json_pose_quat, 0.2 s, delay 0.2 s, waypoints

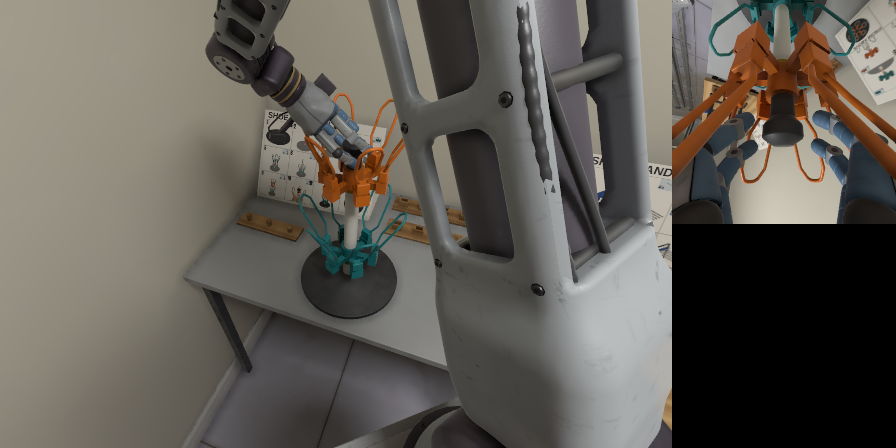R 760 -44 383, -5 -69 -73, 100 -6 -1, 64, tips 18 -40 146, 18 40 146, -18 40 146, -18 -40 146. Base. Head -19 44. Camera 252 163 698, 68 -23 -69, -32 -95 0
{"arm": {"position": [0.760, -0.044, 0.383], "rotation": [0.252, 0.677, 0.636, -0.272], "gripper": 0.064, "thumb": [0.018, -0.040, 0.146], "index": [0.018, 0.040, 0.146], "middle": [-0.018, 0.040, 0.146], "ring": [-0.018, -0.040, 0.146]}, "base": [0.000, 0.000, 0.000], "head": [-0.330, 0.768]}

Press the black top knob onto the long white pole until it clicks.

{"arm": {"position": [0.761, -0.044, 0.447], "gripper": 0.061, "thumb": [0.018, -0.039, 0.146], "index": [0.018, 0.039, 0.146], "middle": [-0.018, 0.038, 0.147], "ring": [-0.018, -0.038, 0.147]}, "head": [-0.337, 0.768]}
